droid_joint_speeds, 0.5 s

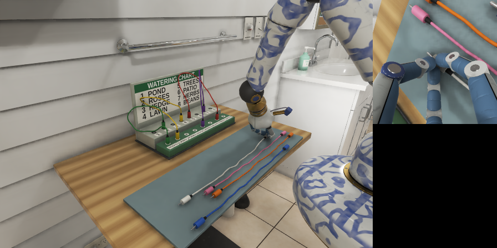R joints -28 33 -18 126 -54 35 -40, 445 -73 35, 12 -60 -79, -17 77 -61, 3, tips 0 -7 145, 11 3 147, -10 4 147. Torso joints 515. Base. Camera -53 631 446, 76 -50 -42, -56 -83 -1

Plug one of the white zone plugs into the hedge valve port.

[0.00, -0.01, 0.00, 0.01, -0.01, 0.00, 0.01, 0.85, 0.000, -0.014, 0.001, 0.016, 0.008, 0.002, -0.014, 0.008, 0.002, 0.000, 0.000, 0.000, 0.000]
